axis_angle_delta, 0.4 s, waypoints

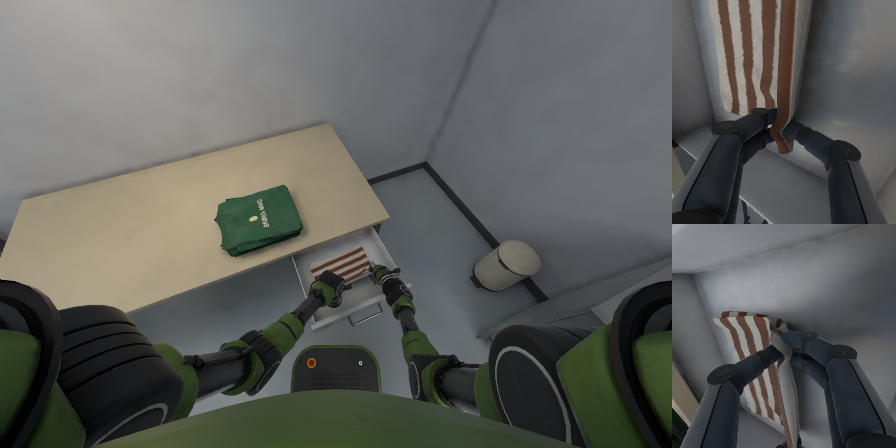R 494 -165 725, 45 19 -87, -80 -34 -49, 0, tips 0 -7 142, 12 6 144, -12 6 144. L 413 38 725, 46 20 -87, -80 -33 -50, 0, tips 0 6 141, 12 -6 144, -12 -7 144. Base. Head 0 57. Camera 102 -1 1752, 54 0 -84, 0 -100 0

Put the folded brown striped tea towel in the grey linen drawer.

right position: -1.4 -0.5 -1.5; rotation: -0.55 0.76 -0.35 0.1; thumb: 0.0 2.1 -1.4; index: 0.0 -1.7 -0.9; middle: 0.0 -1.6 -0.8
left position: -1.3 -0.6 -1.4; rotation: -0.69 0.38 -0.61 0.2; thumb: 0.0 -2.0 -1.2; index: 0.0 1.7 -0.9; middle: 0.0 1.6 -0.8
base: 0.0 0.0 0.0
head: -0.1 0.1
